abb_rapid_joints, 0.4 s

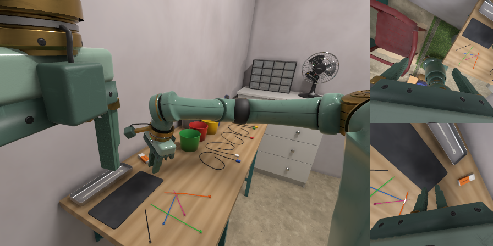R joints 87 28 -71 88 103 -121 43, 608 -164 60, 23 -9 -97, 76 -61 24, 19. L joints 135 35 -98 88 162 -127 99, 514 190 283, 0 0 -100, 0 -100 0, 110. Torso joints 238. Camera 377 284 408, 27 -89 -37, -95 -31 4
T_ROB_R: MoveAbsJ [87.2,28.1,-70.6,87.8,103.3,-121.2,43.4], vmax, fine, tool0;
T_ROB_R: g_MoveTo 19.1;
T_ROB_L: MoveAbsJ [135.0,35.5,-98.2,88.3,161.6,-127.2,98.9], vmax, fine, tool0;
T_ROB_L: g_MoveTo 110.0;
Set_torso [238.4];

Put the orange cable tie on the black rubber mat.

T_ROB_R: MoveAbsJ [90.5,34.5,-77.0,101.7,115.3,-122.5,70.7], vmax, fine, tool0;
T_ROB_R: g_MoveTo 20.8;
